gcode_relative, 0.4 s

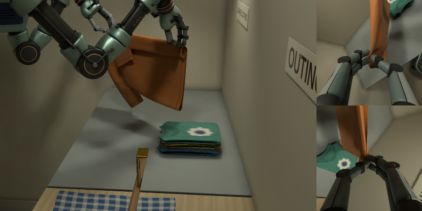R 628 -196 361, 53 23 -82, 77 28 57, 0, tips 0 -7 145, 12 4 146, -12 5 146. L 497 163 362, 59 -34 -73, -81 -29 -51, 0, tips 0 9 145, 12 -6 147, -12 -6 147. Base. Camera -113 -1464 628, 44 84 -33, 89 -45 2

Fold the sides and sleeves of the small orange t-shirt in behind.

T1 G91 G1 X-19.3 Y10.5 Z-1.3 A1.9 B0.5 C3.0 S0.0
T2 G91 G1 X-29.3 Y6.9 Z-1.4 A-4.3 B8.5 C0.8 S0.0
